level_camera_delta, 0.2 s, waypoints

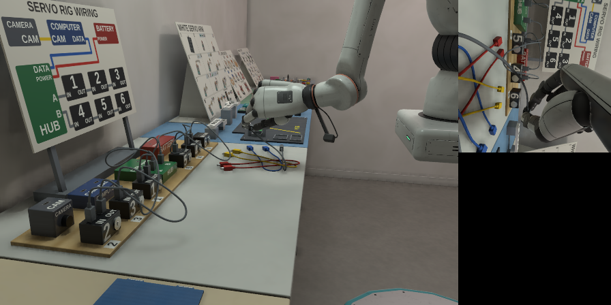R 77 242 1150, -33 50 80, -94 -20 -27, 0, tips 32 58 173, 31 88 178, 8 53 98, -14 52 85, -30 52 79. Base. Camera 344, 0 28 96, 100 -1 0

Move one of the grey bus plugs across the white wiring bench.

R453486473496469508500t500505498i500495499m500499501r500499501l502499501 B500500500
